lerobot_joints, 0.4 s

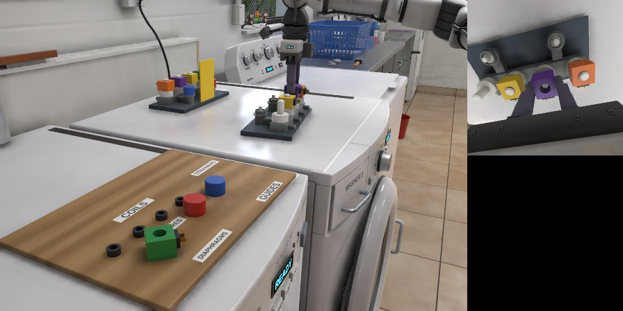R joints 79 102 -84 87 -78 97 2, 700 -308 93, -1 0 -100, 14 -99 0, 35. Torso joints 690. Base. Camera 342 712 317, 43 -83 -36, -89 -46 0
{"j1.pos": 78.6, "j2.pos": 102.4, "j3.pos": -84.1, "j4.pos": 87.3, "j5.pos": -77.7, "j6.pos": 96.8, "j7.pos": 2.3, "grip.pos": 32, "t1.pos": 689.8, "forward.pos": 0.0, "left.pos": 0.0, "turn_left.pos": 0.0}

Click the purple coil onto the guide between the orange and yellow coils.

{"j1.pos": 78.9, "j2.pos": 101.7, "j3.pos": -84.7, "j4.pos": 88.1, "j5.pos": -78.3, "j6.pos": 96.0, "j7.pos": 2.6, "grip.pos": 21, "t1.pos": 689.8, "forward.pos": -0.1, "left.pos": 0.0, "turn_left.pos": 0.0}
